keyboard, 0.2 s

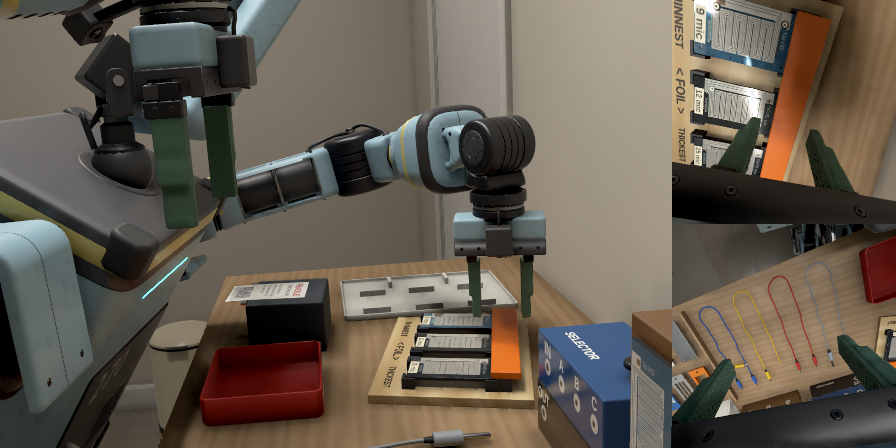R -104 84 538, 0 100 0, 9 0 100, 110. L 192 310 896, 1 100 -1, 98 -1 -21, 50. Base. Camera 385, -1 20 98, 100 7 0

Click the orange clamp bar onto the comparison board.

L> a9 r30 w4
